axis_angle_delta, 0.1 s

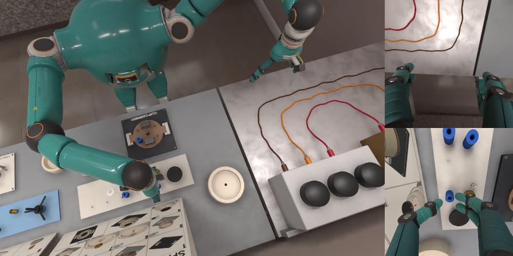R 604 -8 59, -1 1 -100, -100 0 1, 23, tips 0 -21 145, 12 20 146, -12 20 147. L 388 483 207, 0 0 -100, 0 -100 0, 126, tips 0 75 145, 12 -74 147, -12 -74 147. Base. Camera 734 107 840, -35 8 -93, 29 96 -3

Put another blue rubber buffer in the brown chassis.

right position: 0.0 0.0 0.0; rotation: -0.02 -1.00 -0.09 0.3; thumb: 0.0 0.0 0.0; index: 0.0 0.0 0.0; middle: 0.0 0.0 0.0
left position: 0.0 0.0 0.0
base: 0.0 0.0 0.0
